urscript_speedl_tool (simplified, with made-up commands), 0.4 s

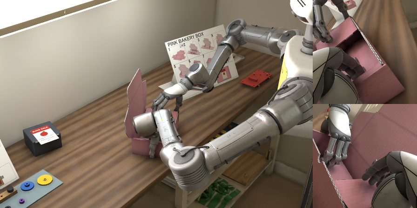R 61 990 1552, -28 94 -19, -82 -34 -46, 79, tips 11 3 133, 25 98 135, 6 98 136, -11 99 131. L 12 1046 1366, 0 100 3, -22 3 -97, 52, tips 13 -17 134, 25 -84 135, 7 -85 135, -11 -85 131. Base. Camera 1063, 1 52 86, 100 -2 0

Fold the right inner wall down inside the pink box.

right: speedl(in_tool([-0.016, -0.015, 0.005, 0.30, -0.22, -0.15]), a=5)
right: rq_move(62)
right: set_thumb([0.000, 0.000, 0.003])
right: set_index([0.000, 0.000, 0.000])
right: set_middle([0.000, 0.000, 0.000])
right: set_ring([0.000, 0.000, 0.000])
left: speedl(in_tool([0.000, 0.000, 0.000, 0.00, 0.00, 0.00]), a=5)
left: rq_move(125)
left: set_thumb([0.000, 0.000, 0.000])
left: set_index([-0.001, -0.002, 0.002])
left: set_middle([-0.001, 0.002, 0.003])
left: set_ring([0.000, 0.000, 0.000])
set_base([0.000, 0.000, 0.000])
